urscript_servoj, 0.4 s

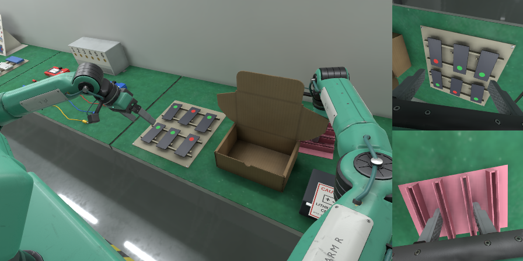R joints 90 9 -99 37 -83 84 -74, 808 -139 821, 0 0 -100, 98 21 0, 51. L joints 98 84 -86 131 -87 73 -129, 472 337 951, 35 -26 -90, -1 96 -28, 110. Torso joints 515. Base. Camera 159 -241 1449, 50 52 -69, 60 -78 -16
servoj([1.5633, 0.1581, -1.7348, 0.6479, -1.4481, 1.4606, -1.2990]) # right
rq_move(137) # right
servoj([1.7025, 1.4605, -1.4987, 2.2791, -1.5164, 1.2731, -2.2494]) # left
rq_move(0) # left
set_torso([0.515])
set_base([0.000, 0.000, 0.0000])

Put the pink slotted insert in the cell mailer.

servoj([1.5662, 0.1535, -1.7358, 0.6405, -1.4476, 1.4686, -1.3016]) # right
rq_move(142) # right
servoj([1.6995, 1.4491, -1.5002, 2.2729, -1.5195, 1.2762, -2.2445]) # left
rq_move(93) # left
set_base([0.000, 0.000, -0.0001])
